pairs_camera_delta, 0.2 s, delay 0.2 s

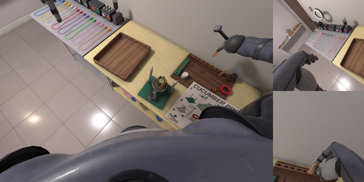R 497 -249 673, 5 12 99, 79 -62 4, 0, tips 15 37 124, 16 54 125, 6 45 64, -10 43 57, -22 41 52. L -272 -276 374, 0 40 92, 46 82 -36, 96, tips 15 12 123, 21 -106 124, 4 -106 125, -13 -107 122, -28 -104 102. Base. Head -12 66. Camera 754, 0 -41 -91

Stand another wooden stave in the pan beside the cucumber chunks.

R: position x=-97 y=+36 z=-14 rotation rx=-0.6 ry=-1.5 rz=-2.4 thumb thumb_x=+1 thumb_y=+9 thumb_z=-3 index index_x=+1 index_y=-7 index_z=-2 middle middle_x=+0 middle_y=+0 middle_z=+0 ring ring_x=+0 ring_y=+0 ring_z=+0 little little_x=+0 little_y=+0 little_z=+0 | L: position x=+0 y=+0 z=+0 | base forward=+0 left=+0 turn_left=+0.0
